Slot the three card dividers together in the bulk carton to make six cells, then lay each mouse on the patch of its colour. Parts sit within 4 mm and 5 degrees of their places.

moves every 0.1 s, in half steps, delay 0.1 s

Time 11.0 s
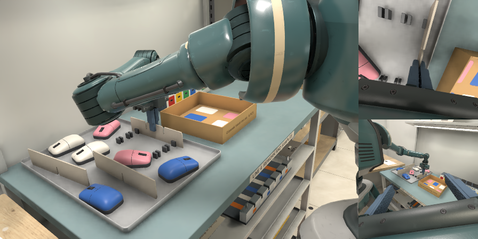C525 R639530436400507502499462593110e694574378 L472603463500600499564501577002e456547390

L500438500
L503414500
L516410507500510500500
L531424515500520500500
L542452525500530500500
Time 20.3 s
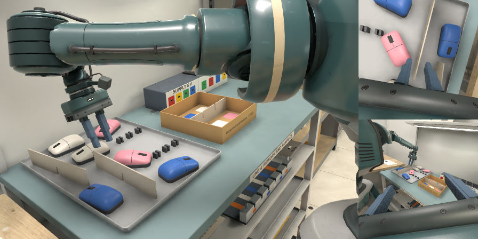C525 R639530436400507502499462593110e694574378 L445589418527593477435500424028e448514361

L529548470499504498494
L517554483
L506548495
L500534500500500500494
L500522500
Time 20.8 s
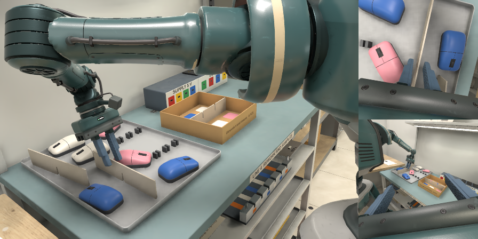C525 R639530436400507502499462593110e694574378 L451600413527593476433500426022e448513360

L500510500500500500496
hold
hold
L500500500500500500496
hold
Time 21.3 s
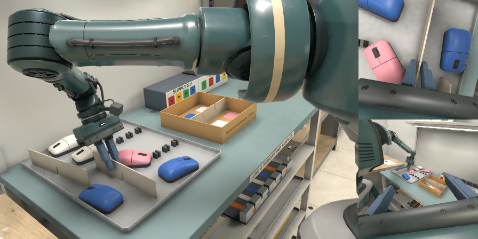C525 R639530436400507502499462593110e694574378 L451603412527593475433500426012e448514361

L500500500500500500497
hold
hold
hold
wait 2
L500488500
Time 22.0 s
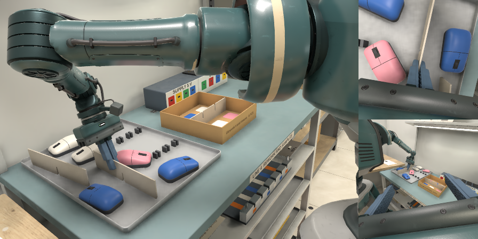C525 R639530436400507502499462593110e694574378 L451603412527593475433500426003e448514361

L500472500
L500442500
L503418500
L520412514500492500500
L539424530500482500500
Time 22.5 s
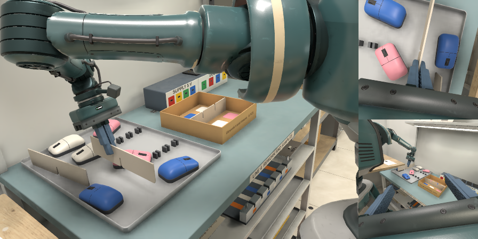C525 R639530436400507502499462593110e694574378 L452588414527593476435500424003e449509357

L549452539499472498500
L548478541500466497500
L543494537500462497500
L537498534502460499500
L536498533500460500500
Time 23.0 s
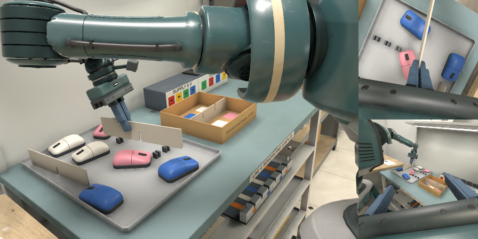C525 R639530436400507502499462593110e694574378 L463581423533593484457500410003e448510358

L534500531500460500500e499510498
L533500530502460499500
L533500530502460499500
L533500530500460500500
L532500531500462500500
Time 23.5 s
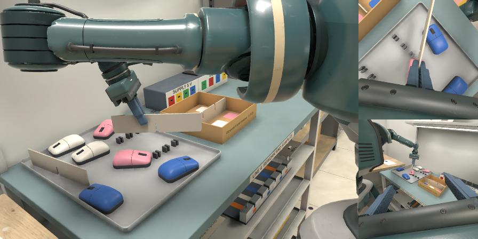C525 R639530436400507502499462593110e694574378 L472581431536593498492501400003e448512358

L532500531502462499500
L532500531502460499500
L532500531500460500500
L530498529500460500500
L530498529500460500500
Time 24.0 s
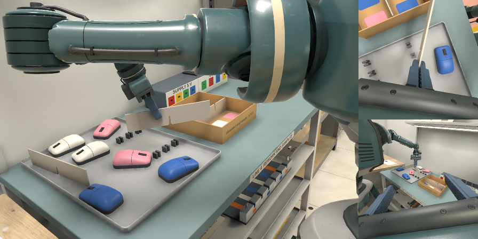C525 R639530436400507502499462593110e694574378 L480581439534593511528501404003e448513360

L530500529502460499500
L530500529502462499500
L530500529500462500500
L532500531499460498500
L530500529499460498500
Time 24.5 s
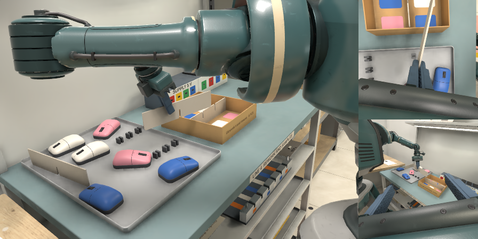C525 R639530436400507502499462593110e694574378 L488581447528593522559501419003e447516364

L529500528500460500500
L529500528500460500500
L530498529502460499500
L530500529500460500500
L529500528500460500500
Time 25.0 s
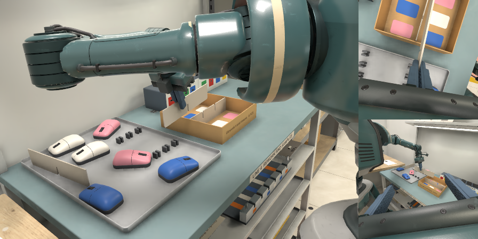C525 R639530436400507502499462593110e694574378 L496581454519593531584501446003e448522371

L529500528500460500500
L528498529500460500500
L528500529500460500500
L528500526500462500500e519532553
L528500526500462500500e521526556
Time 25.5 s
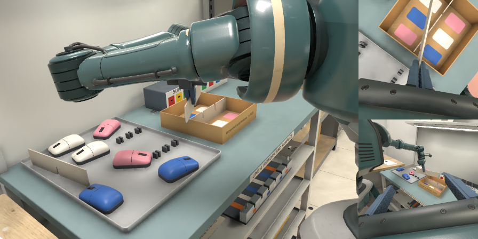C525 R639530436400507502499462593110e694574378 L503581462506593536598502479003e450532384

L529500528500460500500
L529500528500460500500
L529500525500460500500
L528500526502460499500
L529500525502460499500
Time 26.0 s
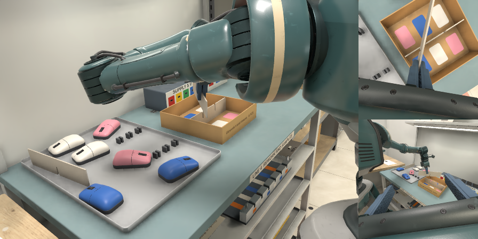C525 R639530436400507502499462593110e694574378 L511581469493593535599502515003e458540399

L529500525499462498500
L529500525500462500500
L528500526500460500500
L529498525500460500500
L529498525500462500500e544498549
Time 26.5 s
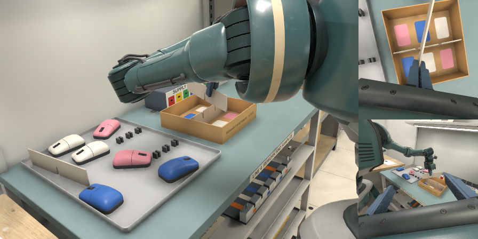C525 R639530436400507502499462593110e694574378 L519581475481593531587502549003e469546413

L529500525500462500500e540482547
L529500525502460499500e536468545
L531500524500460497500e541468544
L533502527500462497500e546468545
L541506533500462500500e556464547
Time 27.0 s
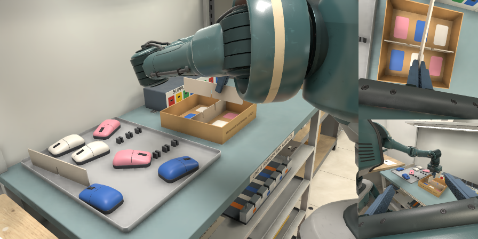C525 R639530436400507502499462593110e694574378 L528581482471594521562501578003e483540428

L547510539500464500500e563466546
L544520536502472499500e558486534
L535530528502484499500
L519524516
hold
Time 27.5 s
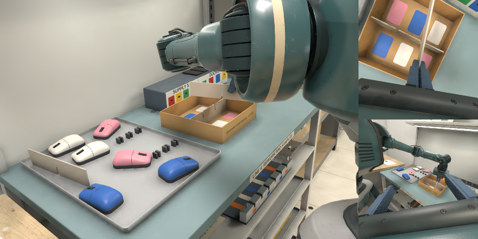C525 R639530436400507502499462593110e694574378 L537586490467593515544502590003e495536435

hold
hold
L488504505499500498500
L475508511
L468512515
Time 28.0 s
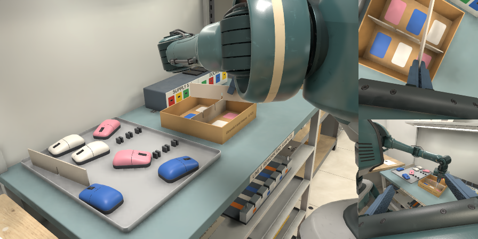C525 R639530436400507502499462593110e694574378 L535587491468594514545501590003e495537435

L468514515498500501500
L477518510
L490520503
L499520498500508500500
L499518496502516499500
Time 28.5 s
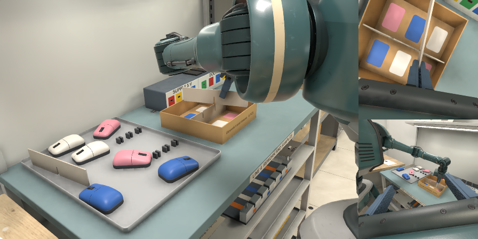C525 R639530436400507502499462593110e694574378 L530592493468594514545502589003e493538434

L498514494500522500500
L496512495499524498500
L498516494499522498500
L498524494500518500500
L499534496
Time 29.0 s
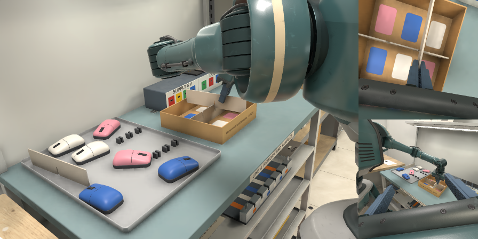C525 R639530436400507502499462593110e694574378 L530596492472594521562502578003e488540431

L499540498
L500538500499500498500
L499532498
L499526498
L499522498
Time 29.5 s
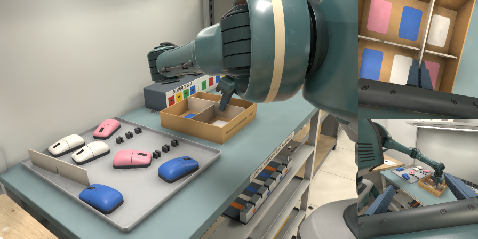C525 R639530436400507502499462593110e694574378 L529603492472594521564501577003e489542430

hold
hold
L500506500497498500518
hold
hold
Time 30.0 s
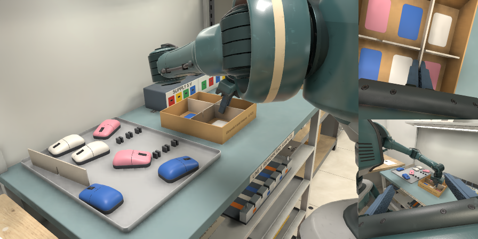C525 R639530436400507502499462593110e694574378 L529605491472594521563502577008e489543430

hold
L502496499
L500484500
L500468500
L500450500
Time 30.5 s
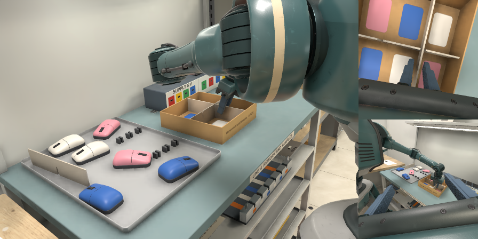C525 R639530436400507502499462593110e694574378 L529603492472594520563502578021e489543430

L502442499
L500446500
L499460498
L498476501
hold
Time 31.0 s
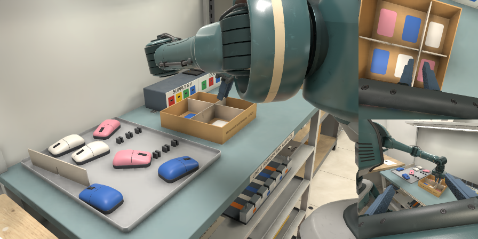C525 R639530436400507502499462593110e694574378 L529590491472594520563502578021e488537431

L500500500
hold
L499498498500500500508
L488486489
L472474477502500499500
L446476459504500499500
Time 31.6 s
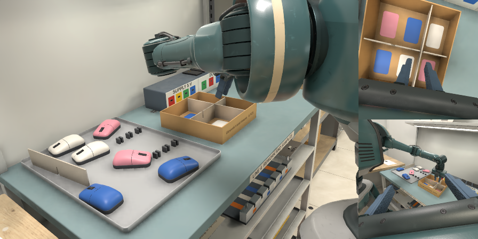C525 R639530436400507502499462593110e694574378 L528588490472594520563502578029e486537431

L428486443504500499500
L418496436506500498500
L417500434507498496500
L414502434506498498500
L414502434505498496500
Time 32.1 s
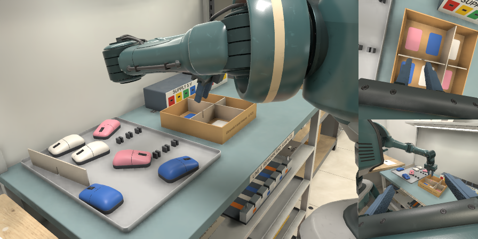C525 R639530436400507502499462593110e694574378 L508585475474593526563496578029e467535415

L417502434503498497500
L416502433504498499500
L414500434504498499500
L414500434503496500500
L416502433
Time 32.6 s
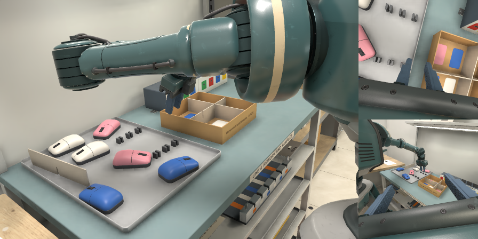C525 R639530436400507502499462593110e694574378 L486585458475592529561491579029e451529388

L416502433500496500500
L414500434500496500500
L414500434501496502500
L414500434500496503500e509462406
L414502434497496503500
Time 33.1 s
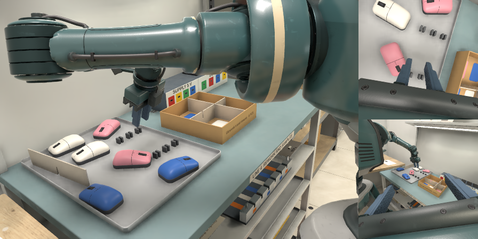C525 R639530436400507502499462593110e694574378 L463585440473592529559492580029e448516360

L414502434497496503500
L415502431495494504500
L415500431495494504500
L413502432494496505500
L413504432497496505500
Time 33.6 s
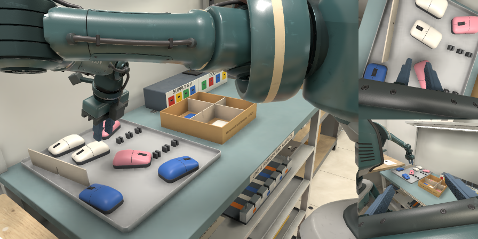C525 R639530436400507502499462593110e694574378 L438585421469592524555497583029e454506338

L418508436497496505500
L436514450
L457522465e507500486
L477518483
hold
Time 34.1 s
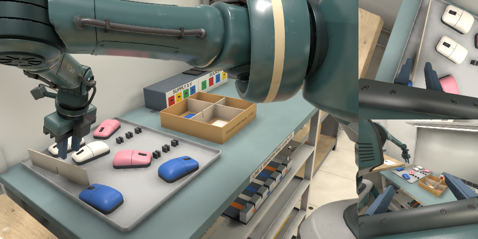C525 R639530436400507502499462593110e694574378 L424589409466591522554499584029e457503332

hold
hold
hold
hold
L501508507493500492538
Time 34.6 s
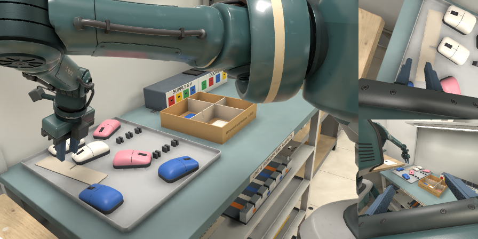C525 R639530436400507502499462593110e694574378 L424589409466591522554500584029e457503332

L500518516490500485500
L500528524486498478500
L501532526482498473500
L501534528481498472500
L502534530481498472500
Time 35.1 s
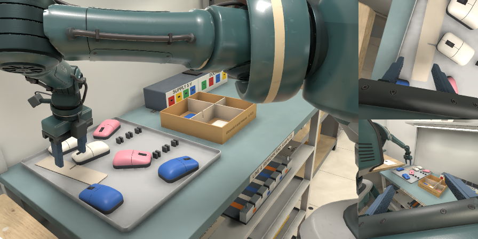C525 R639530436400507502499462593110e694574378 L424595414483598511553500585066e452507341

L504534526484500475500
L503534521487500479500
L501534510
L500534503497500497500
L500532500
